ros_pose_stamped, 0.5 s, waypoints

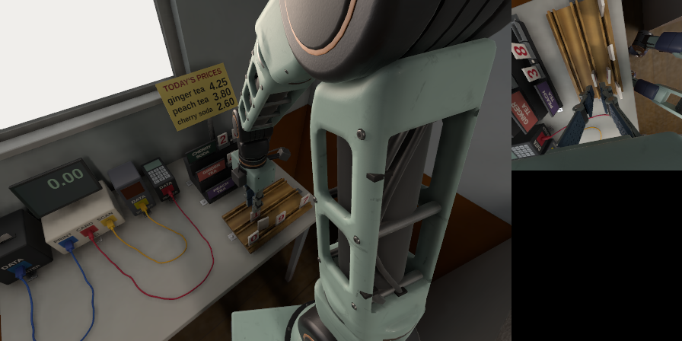R 374 101 107, 1 0 -100, -84 -54 -1, 16. Base. Head -5 48. Camera -2 128 665, 67 -6 -74, -9 -100 0
pose: {position: {x: 0.3739, y: 0.1006, z: 0.1067}, orientation: {x: -0.878, y: 0.479, z: -0.006, w: 0.003}}
gripper: {position: 0.0160}
base: {forward: 0.0000, left: 0.0000, turn_left: 0.000}
head: {pan: -0.090, tilt: 0.839}

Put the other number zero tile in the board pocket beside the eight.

pose: {position: {x: 0.3057, y: 0.1065, z: 0.0938}, orientation: {x: -0.880, y: 0.475, z: -0.002, w: 0.002}}
base: {forward: -0.0002, left: 0.0002, turn_left: 0.000}
